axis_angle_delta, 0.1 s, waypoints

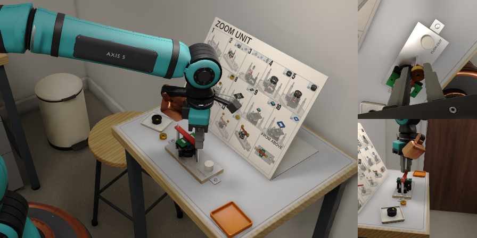R 511 -356 90, 0 -1 -100, -79 -62 0, 20. Camera -97 -921 814, 54 57 -62, 72 -69 -1

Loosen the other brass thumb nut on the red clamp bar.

position: 0.1 0.3 -0.1; rotation: 0.94 0.21 -0.26 0.6; gripper: 0.0
